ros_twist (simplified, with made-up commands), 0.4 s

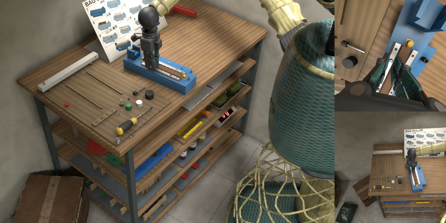R 644 -389 83, -4 3 -100, -49 -87 0, 15. Base. Camera 601 1130 1276, -1 -71 -70, -100 1 0

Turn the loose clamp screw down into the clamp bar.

twist: {linear: {x: 0.000, y: 0.001, z: 0.001}, angular: {x: 0.00, y: 0.00, z: 0.00}}
gripper: {position: 0.000}
cmd_vel: {linear: {x: 0.000, y: 0.000}, angular: {z: 0.000}}
